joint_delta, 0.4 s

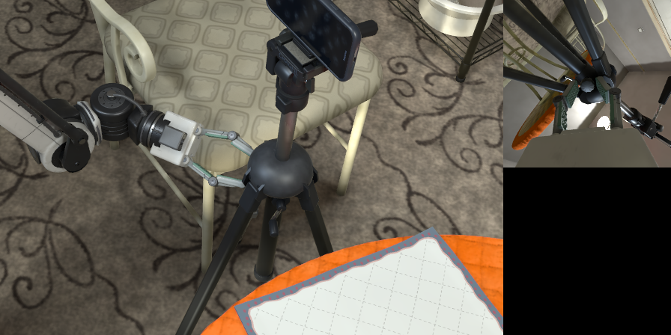R joints -43 54 155 -90 59 125, 738 361 750, 96 -29 -1, 24 78 58, 37. Torso joints 89. Base. Camera 802 -435 1845, -4 59 -81, 99 15 6

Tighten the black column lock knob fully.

R461487525500539501523 B500500500
